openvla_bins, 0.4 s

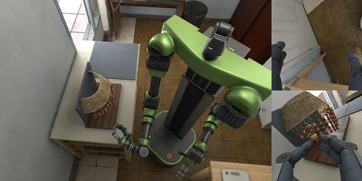R -128 247 1230, -52 -71 47, 76 -13 64, 7, tips 0 -12 145, 12 13 146, -12 10 145. L 310 525 1220, -32 79 52, 51 -32 80, 126, tips 0 75 145, 12 -74 147, -12 -74 146. Base. Camera 1340, 0 -51 -86

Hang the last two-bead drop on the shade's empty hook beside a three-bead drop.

89 125 128 127 139 143 9 128 128 128 128 128 128 128 128 128 128 129 128 128 128 128 255 128 128 128 128 128 128 128 128 128 128 128 128
